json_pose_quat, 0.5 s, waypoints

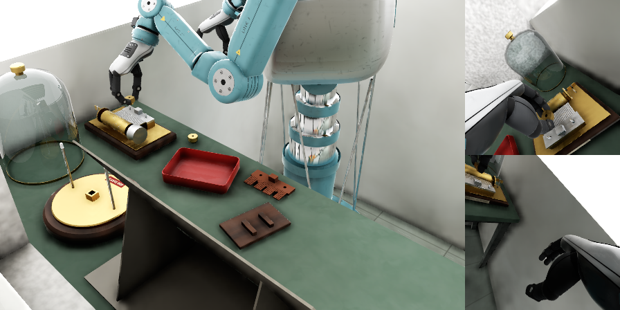R 323 -89 95, 0 0 -100, 100 0 0, 55, tips 15 12 124, 21 82 126, 4 82 125. L 451 227 102, -1 0 -100, -45 -89 0, 16, tips 16 -31 124, 23 -63 125, 6 -60 125. Base. Camera -24 1140 617, 19 -80 -57, -98 -22 -1
{"right": {"position": [0.323, -0.089, 0.095], "rotation": [0.000, 0.707, 0.707, 0.000], "gripper": 0.055, "thumb": [0.015, 0.012, 0.124], "index": [0.021, 0.082, 0.126], "middle": [0.004, 0.082, 0.125]}, "left": {"position": [0.451, 0.227, 0.102], "rotation": [0.001, -0.973, 0.232, 0.004], "gripper": 0.016, "thumb": [0.016, -0.031, 0.124], "index": [0.023, -0.063, 0.125], "middle": [0.006, -0.060, 0.125]}, "base": [0.000, 0.000, 0.000]}

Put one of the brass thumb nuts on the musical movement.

{"right": {"thumb": [0.015, 0.011, 0.124], "index": [0.021, 0.083, 0.126]}, "left": {"position": [0.470, 0.198, 0.085], "rotation": [-0.002, -0.974, 0.229, -0.001], "gripper": 0.001, "thumb": [0.018, -0.050, 0.118], "index": [0.022, -0.051, 0.122], "middle": [0.006, -0.053, 0.121]}}
